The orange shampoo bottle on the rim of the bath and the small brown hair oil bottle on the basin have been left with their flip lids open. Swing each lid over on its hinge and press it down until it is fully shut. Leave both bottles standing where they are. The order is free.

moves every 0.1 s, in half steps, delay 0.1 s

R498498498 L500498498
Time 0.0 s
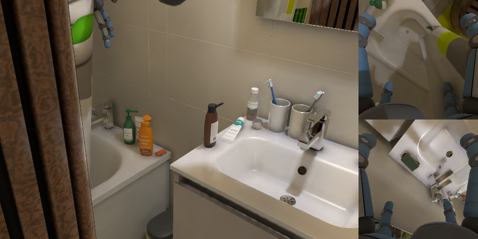C527 R643561446500600500424500564195t500390679i609500679m500609679r391500679e541485469 L414581576500600500576500435196t500610679i610500679m500390679r390500679e493525510

hold
R499500496
hold
hold
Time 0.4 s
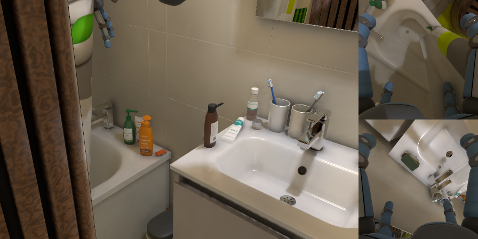C527 R643561446500600500424500564195t500390679i609500679m500609679r391500679e541485469 L414581576500600500576500435196t500610679i610500679m500390679r390500679e493525510

hold
hold
hold
hold
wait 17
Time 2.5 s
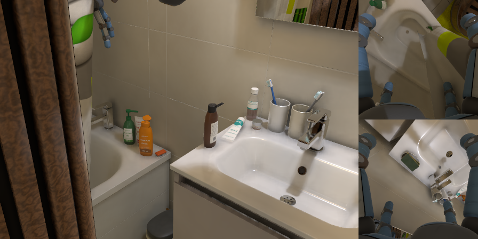C527 R643561446500600500424500564195t500390679i609500679m500609679r391500679e541485469 L414581576500600500576500435196t500610679i610500679m500390679r390500679e493525510

hold
hold
hold
hold
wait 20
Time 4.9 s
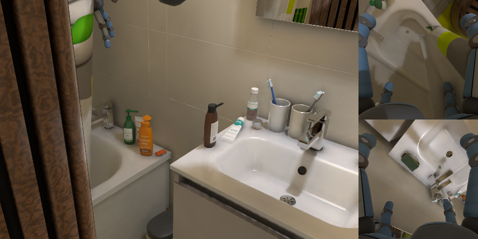C527 R643561446500600500424500564195t500390679i609500679m500609679r391500679e541485469 L414581576500600500576500435196t500610679i610500679m500390679r390500679e493525510

hold
hold
hold
hold
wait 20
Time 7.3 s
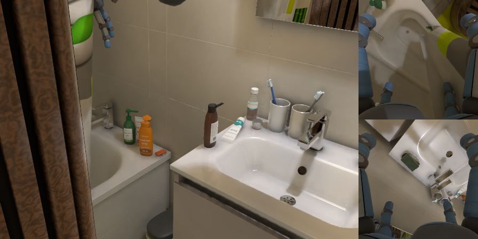C527 R643561446500600500424500564195t500390679i609500679m500609679r391500679e541485469 L414581576500600500576500435196t500610679i610500679m500390679r390500679e493525510

hold
hold
hold
hold
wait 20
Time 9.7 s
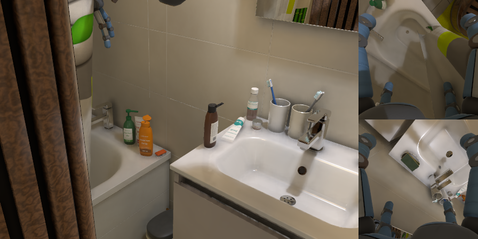C527 R643561446500600500424500564195t500390679i609500679m500609679r391500679e541485469 L414581576500600500576500435196t500610679i610500679m500390679r390500679e493525510

hold
hold
hold
hold
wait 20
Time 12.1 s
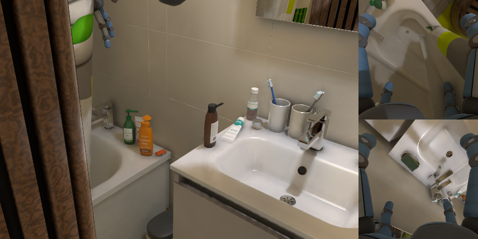C527 R643561446500600500424500564195t500390679i609500679m500609679r391500679e541485469 L414581576500600500576500435196t500610679i610500679m500390679r390500679e493525510

hold
hold
hold
hold
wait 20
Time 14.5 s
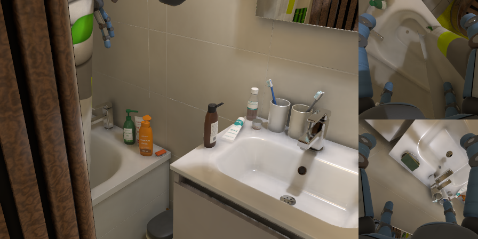C527 R643561446500600500424500564195t500390679i609500679m500609679r391500679e541485469 L414581576500600500576500435196t500610679i610500679m500390679r390500679e493525510

hold
hold
hold
hold
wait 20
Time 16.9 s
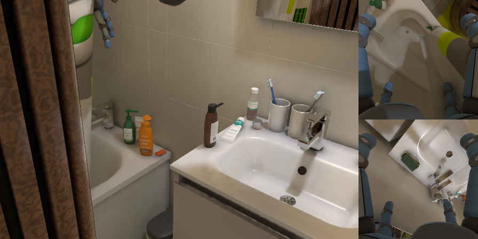C527 R643561446500600500424500564195t500390679i609500679m500609679r391500679e541485469 L414581576500600500576500435196t500610679i610500679m500390679r390500679e493525510

hold
hold
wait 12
L509502505502502502500t500495500i495500500m500505500r505500500
L524508513502506502500t500490500i490500500m500510500r510500500
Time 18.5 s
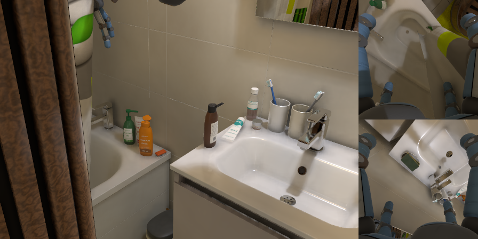C527 R643561446500600500424500564195t500390679i609500679m500609679r391500679e541485469 L414581576500600500576500435196t500610679i610500679m500390679r390500679e493525510

L548516528503510504500t500489500i488500500m500512500r512500500
L567522543505512507500t500491500i489500500m500511500r511500500
L574526550507514507500t500493500i489500500m500511500r511500500e519516465
L573530548509516507500t500495500i489500500m500511500r511500500e514516470
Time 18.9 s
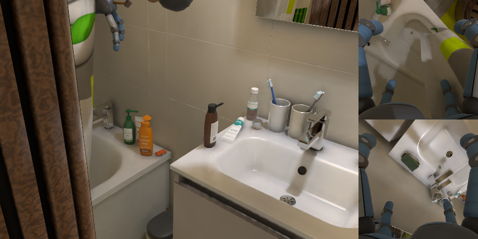C527 R643561446500600500424500564195t500390679i609500679m500609679r391500679e541485469 L426585584495600503571505430173t500597679i595500679m500405679r405500679e496528505

L569538547509516507500t500494500i489500500m500511500r511500500e508522473
L563548546509516507500t500494500i489500500m500511500r511500500e503528477
L554560541507516505500t500492500i489500500m500511500r511500500
L543572536507516505500t500492500i489500500m500512500r511500500
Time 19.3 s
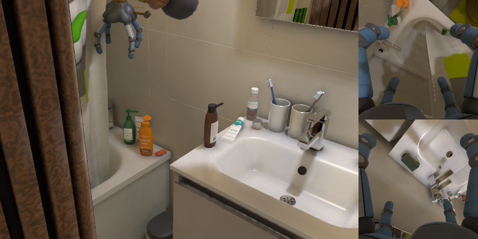C527 R643561445500600500424500564195t500390679i609500679m500609679r391500679e541485469 L441595595490599508561513422151t500589679i582500679m500418679r418500679e498532499

L531580532509516507500t500491500i488500500m500512500r512500500
R498498498 L520588528509516507500t500491500i488500500m500512500r512500500e482550486
L513590524509514505500t500491500i495500500m500505500r505500500e480548489
L511592521509514505500t500491500i495500500m500505500r505500500e476550489
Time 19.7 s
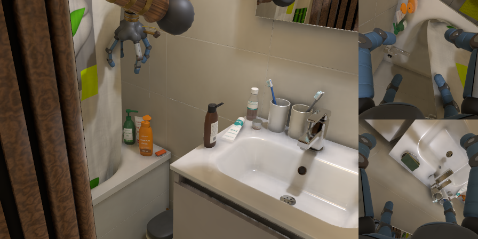C527 R643561446500600500424500564195t500390679i609500679m500609679r391500679e541485469 L448613603486598514551519416126t500578679i568500679m500432679r432500679e495543495

L511592521509516507500t500491500e474552489
L511592521509516507500t500500499e471550492
L511592521509516505500t500497499i491500499m500509499r509500499e467548496
L509592521509516505500t500496500i499500500m500501500r501500500e465546499
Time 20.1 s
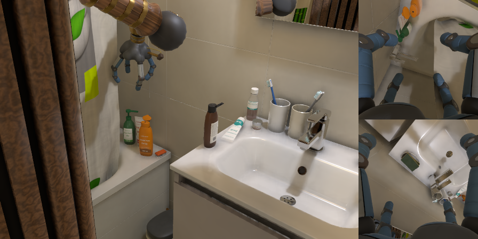C527 R643561446500600500424500564195t500390679i609500679m500609679r391500679e541485469 L451633608483596521540526412116t500571679i565500679m500435679r435500679e490553493

L509592521509516507500t500496500i497500499m500503499r503500499e464544503
L509590521509516507500t500496500i504500500m500496500r496500500
L509590521509516505500t500498500
L509588519507514505500
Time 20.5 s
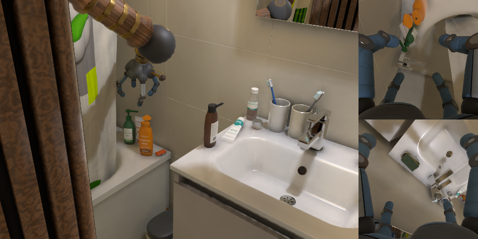C527 R643561446500600500424500564195t500390679i609500679m500609679r391500679e541485469 L453654613481594528528532410109t500566679i563500678m500437678r437500678e482563492

L506566513507512505500
L501538508
L498514502502504500500
L498502500
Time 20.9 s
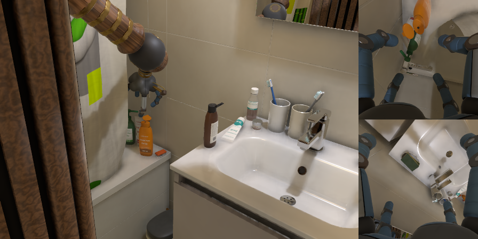C527 R643561446500600500424500564195t500390679i609500679m500609679r391500679e541485469 L455666617480593532521536409110t500565679i565500679m500435679r435500679e475569494

hold
L498498498502500500500
hold
hold
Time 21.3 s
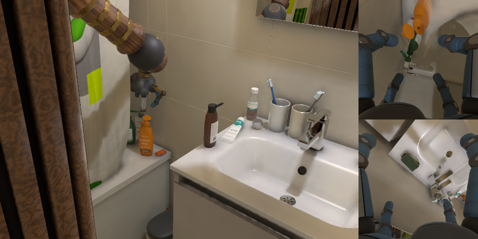C527 R643561446500600500424500564195t500390679i609500679m500609679r391500679e541485469 L455667617480592533520536409110t500565679i565500679m500435679r435500679e475569494

hold
hold
hold
hold
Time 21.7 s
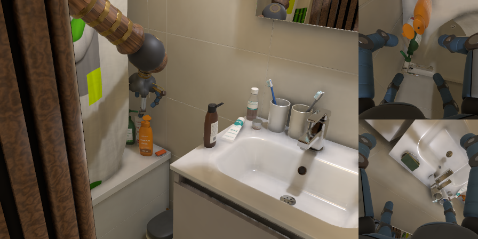C527 R643561446500600500424500564195t500390679i609500679m500609679r391500679e541485469 L455667617480592533520536409110t500565679i565500679m500435679r435500679e475569494

hold
hold
hold
hold
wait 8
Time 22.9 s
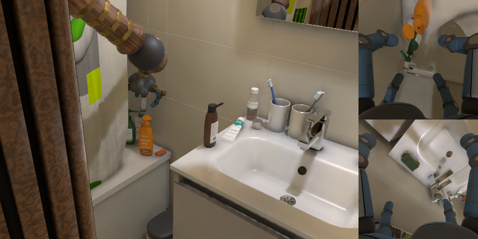C527 R643561446500600500424500564195t500390679i609500679m500609679r391500679e541485469 L455667617480592533520536409110t500565679i565500679m500435679r435500679e475569494

hold
hold
hold
hold
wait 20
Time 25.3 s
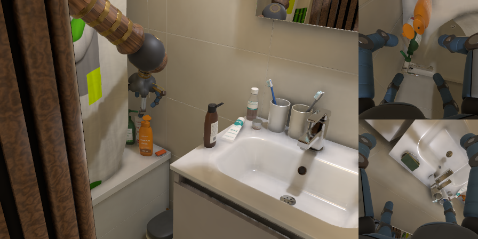C527 R643561446500600500424500564195t500390679i609500679m500609679r391500679e541485469 L455667617480592533520536409110t500565679i565500679m500435679r435500679e475569494

hold
hold
hold
hold
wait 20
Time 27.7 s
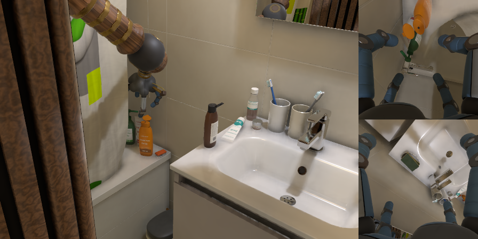C527 R643561446500600500424500564195t500390679i609500679m500609679r391500679e541485469 L455667617480592533520536409110t500565679i565500679m500435679r435500679e475569494

hold
hold
hold
hold
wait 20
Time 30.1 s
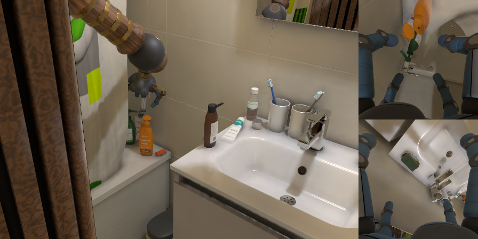C527 R643561446500600500424500564195t500390679i609500679m500609679r391500679e541485469 L455667617480592533520536409110t500565679i565500679m500435679r435500679e475569494

hold
hold
hold
hold
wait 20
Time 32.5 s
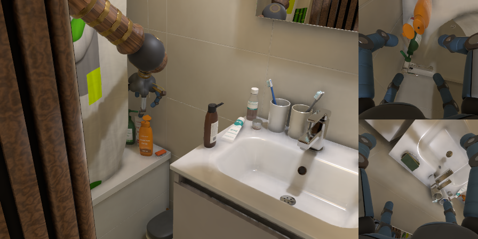C527 R643561446500600500424500564195t500390679i609500679m500609679r391500679e541485469 L455667617480592533520536409110t500565679i565500679m500435679r435500679e475569494

hold
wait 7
L500500498500498500500
L496512503499488496500
L493526509497476492500i499500500m500501500r501500500e479480551
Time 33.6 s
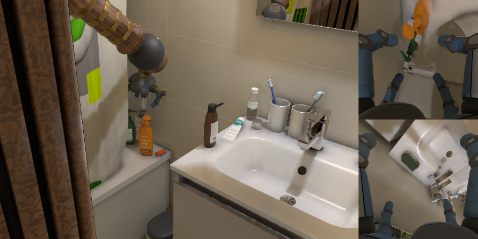C527 R643561446500600500424500564195t500390679i609500679m500609679r391500679e541485469 L455667617480593532522536409110t500565679i565500679m500435679r435500679e475569494

L491532511497470490500t500496500i494500500m500506500r506500500
L492532513497470490500t500500501i500500501m500500501r500500501
L491534511497470492500t500500501i500500501r499500500
L491532509497472492500t500501500i502500500m500498500r498500500
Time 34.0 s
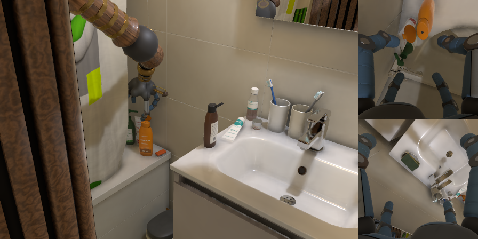C527 R643561446500600500424500564195t500390679i609500679m500609679r391500679e541485469 L453675620480595525544532416106t500563679i563500679m500438679r437500679e469566504

L493538507499482494500
L493540505
L494532499
L495518497t500497500i497500500m500503500r503500500
